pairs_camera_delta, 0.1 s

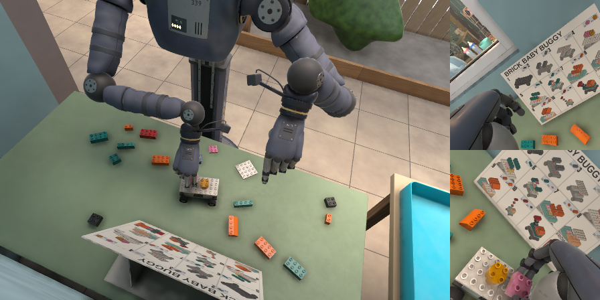R -106 93 898, -8 59 80, -9 80 -59, 26, tips 15 24 124, 24 65 125, 6 65 125, -10 43 56, -22 41 51. L 106 36 664, -8 58 81, 29 -76 58, 48, tips 15 -4 124, 15 -90 125, 6 -44 74, -10 -40 66, -21 -39 59. Base. Camera 883, 8 -58 -81

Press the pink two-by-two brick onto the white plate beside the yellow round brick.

R: position x=-1 y=+1 z=+1 rotation rx=-0.1 ry=+0.1 rz=-0.1 grip=-15 thumb thumb_x=+2 thumb_y=+20 thumb_z=-5 index index_x=-2 index_y=-10 index_z=-3 middle middle_x=+0 middle_y=-9 middle_z=-3 ring ring_x=+0 ring_y=+0 ring_z=+0 little little_x=+0 little_y=+0 little_z=+0 | L: position x=+0 y=+0 z=+0 thumb thumb_x=+0 thumb_y=+0 thumb_z=+0 middle middle_x=+0 middle_y=+0 middle_z=+0 ring ring_x=+0 ring_y=+0 ring_z=-1 little little_x=+0 little_y=+0 little_z=+0 | base forward=+0 left=+0 turn_left=+0.0
